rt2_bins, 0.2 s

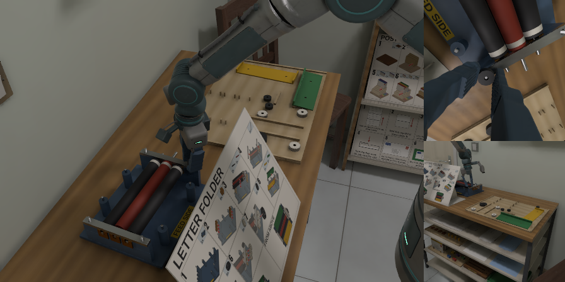R 695 20 95, 11 -12 -99, 67 -73 16, 24. Base. Camera 345 720 816, 29 -70 -65, -93 -36 -3

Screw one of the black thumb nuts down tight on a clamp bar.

0 128 128 128 128 128 128 159 128 128 128
